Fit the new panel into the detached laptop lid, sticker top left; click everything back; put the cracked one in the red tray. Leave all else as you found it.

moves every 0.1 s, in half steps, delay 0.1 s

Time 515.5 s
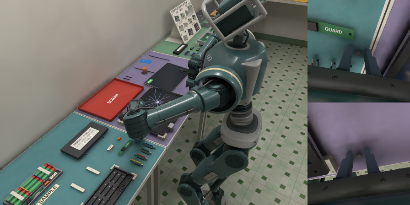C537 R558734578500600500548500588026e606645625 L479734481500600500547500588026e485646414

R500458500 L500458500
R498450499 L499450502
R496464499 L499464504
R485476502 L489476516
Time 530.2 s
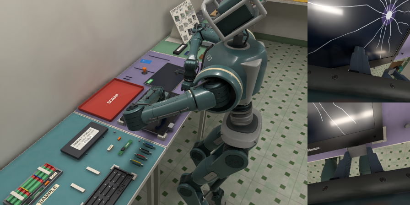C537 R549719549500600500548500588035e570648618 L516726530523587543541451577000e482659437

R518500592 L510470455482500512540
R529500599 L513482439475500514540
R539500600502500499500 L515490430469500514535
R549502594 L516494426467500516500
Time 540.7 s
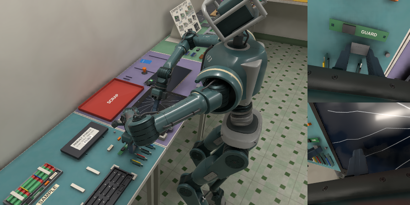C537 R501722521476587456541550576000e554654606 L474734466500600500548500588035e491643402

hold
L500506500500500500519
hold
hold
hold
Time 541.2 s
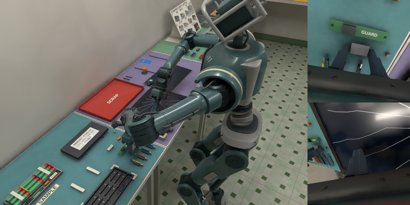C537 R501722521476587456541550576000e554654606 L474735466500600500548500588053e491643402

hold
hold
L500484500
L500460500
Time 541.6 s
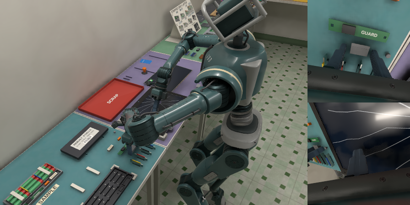C537 R501722521476587456541550576000e554654606 L474734466500600500548500588054e491643402

L499452502
L501466502
L503476513e496488505
L507478529e486486519
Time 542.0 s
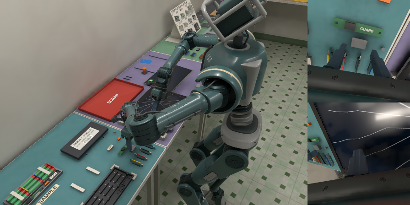C537 R501722521476587456541550576000e554654606 L474725467500600500548500588054e492640401

L512478553500500500478
L519482574
L521482589
L522488593
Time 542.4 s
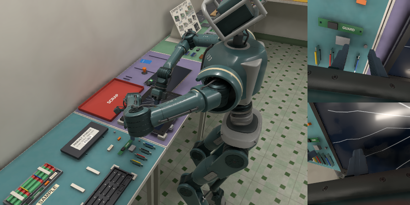C537 R501722521476587456541550576000e554654606 L478721481500600500548500588034e485639412

L521492589e469500583
L519494580e477500577
L516494562e485498556
L511496542
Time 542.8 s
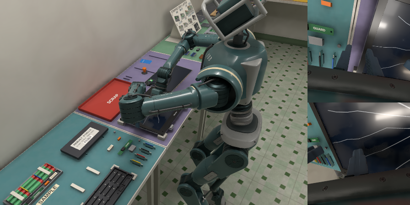C537 R501722521476587456541550576000e554654606 L482719498500600500548500588032e480639428

L504498522
hold
hold
hold
R500510500 L500512500
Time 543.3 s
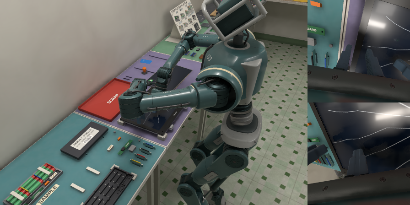C537 R501722521476587456541550576000e554654606 L482719501500600500548500588032e479639431

R500518500 L500524500
R502526501 L500536500
R499528502 L500538500
R500524500 L500530500
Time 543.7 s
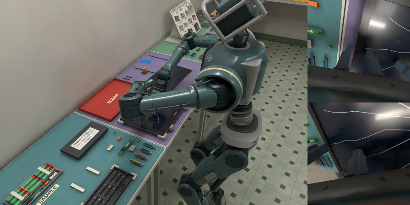C537 R501726521476586456541550576000e554656605 L482725501500600500548500588032e480643432

R500528500 L498520499
R500530500
hold
hold
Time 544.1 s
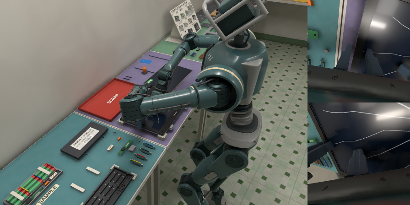C537 R501726521475586455541551576000e555656606 L483728501500600500548500588032e480644432

L498504501500500500468
hold
hold
hold
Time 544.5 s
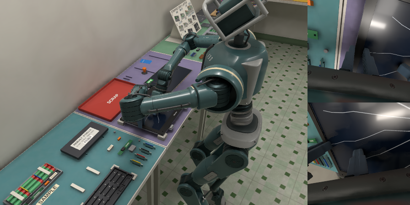C537 R501726521475586455541551576000e555656606 L483728501500600500548500588016e480644432

R500530500
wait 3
L498500501
L498496501
L498488501
L498478501
L498468501
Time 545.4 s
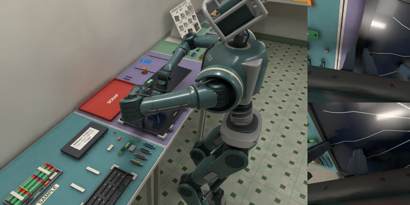C537 R501726521475586455541551576000e555656606 L483728501500600500548500588016e480644432

L499458502
L499472498
L496480499
L498490501
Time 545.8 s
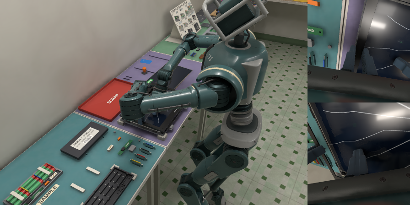C537 R501726521475586455541551576000e554656606 L483720501499600500548500588016e480640430

hold
L498502501
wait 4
L496504501
hold
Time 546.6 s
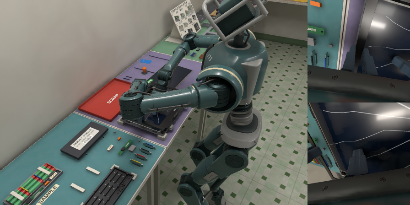C537 R501726521475586455541551576000e554656606 L483719501499600500548500588016e480640431

hold
hold
R501518502
R501504502
R502474501 L499500498
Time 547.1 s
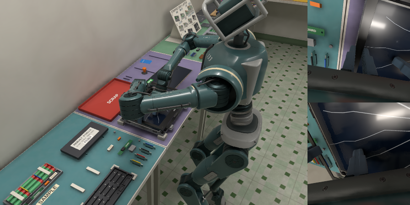C537 R501725521476586456541551576000e554656606 L482720501500600500548500588016e480641431

R502442501e494462507 L498498493501498498500
R508424500505500497500 L496498478501494498500e503490480
R521432500510500494540 L488500459500492500500
R537452500517500490540 L480498436502488501500
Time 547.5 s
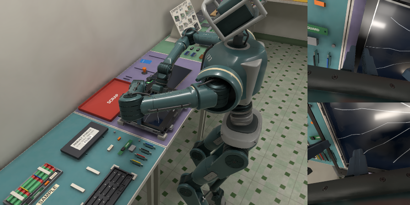C537 R503712522478589459542546578000e553647607 L481720497500600500545500589016e480639426

R554474500523500486540 L475500416500484500500
R565488499528500483540 L472498405500482500500
R570496503532500482540 L469498400500482500500
R572500503532500482500 L470498398500482500500e543488419
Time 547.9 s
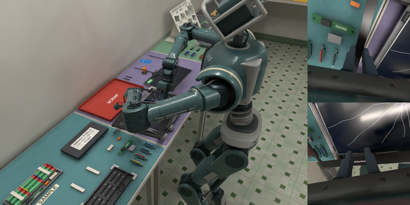C537 R514709522487596475546528584031e550641605 L476719480500600500535500594016e485639413

R568500502530500483500 L469498400500482500500
R557498503527500487500 L471496403500480500500
R545498502522500489500 L473494403500480500500
R529504500513500491500 L479486403500480500500
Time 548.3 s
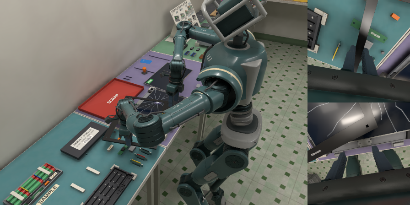C537 R529708523498600498548503588057e542636597 L469718456500600501519500598016e498637392

R515510500505500495500 L485476405498478499500
R506520502 L492466409498476499500
R502532501 L500456411500476500500
R500538500 L504450410500476500500
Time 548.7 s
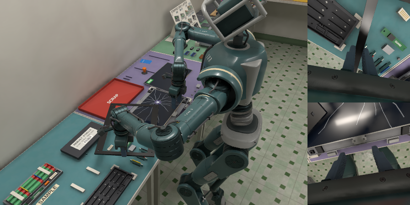C537 R531712524500600500548500588057e541638596 L467711436500600500503500600016e513637379

R500538500 L504448410500474500500
R500530500 L504446410500474500500
R500518500 L506448412500474500500
R500508500 L505454421498478499500
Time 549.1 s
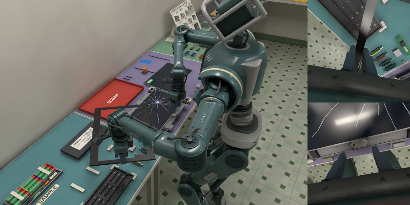C537 R531718523500600500548500588057e541642595 L468700416500600501484499599016e528638372

R500504500 L504462433498482499500
L501472452500486500500
L502482471500492500500
L499492487500496500500
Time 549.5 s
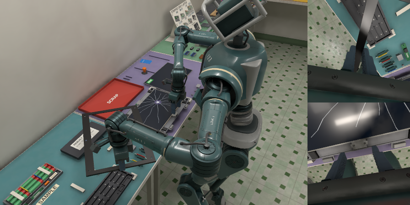C537 R531719523500600500548500588057e541642595 L469693406500600500473500596016e534639369

hold
L500500500
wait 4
L502500501
hold
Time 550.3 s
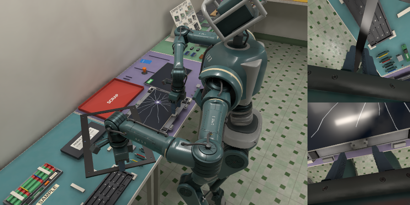C537 R531719523500600500548500588057e541642595 L469693405500600500473500596016e535639369

hold
hold
R502516501
R504530501
R503540503e498518491
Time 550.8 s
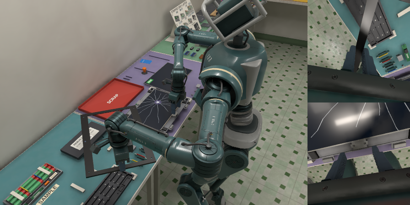C537 R531721523500600500548500588057e541644595 L469693405500600500473500596016e535639369

R503540503 Le499504502
R502530501500498500500
R500518500
R500508500
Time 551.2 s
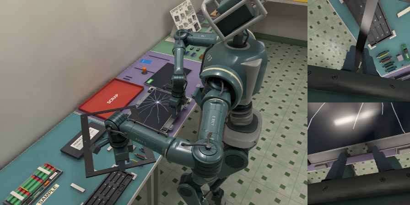C537 R531728524500600500548500588057e541647594 L469693405500600500473500596016e535639369

R500506500500500500460
R500506500500500500460
R500506500500500500460
R502506501500500500460
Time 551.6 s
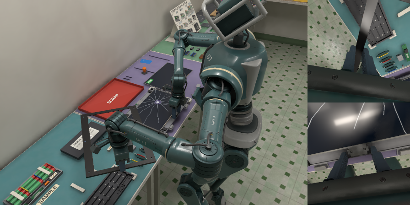C537 R531728524500600500548500588046e541647594 L469693405500600500473500596016e535639369

R500506500500500500490
R500506500500500500490
R500506500500500500490
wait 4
R500506500505500505500
R500504500509500513500
